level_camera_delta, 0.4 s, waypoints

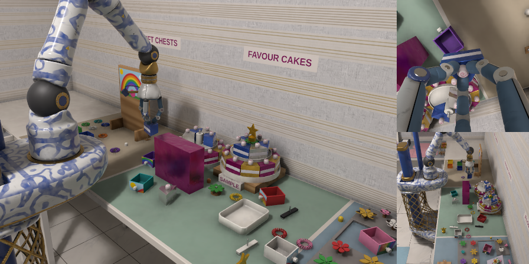R -179 444 1268, -1 100 -1, 18 1 98, 12, tips 0 -14 146, 12 7 146, -12 7 146. Base. Camera 1391, 1 36 93, 100 -2 0

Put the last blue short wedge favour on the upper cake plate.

R654495484501464500488t500508496i489493494m511494494 B500500500
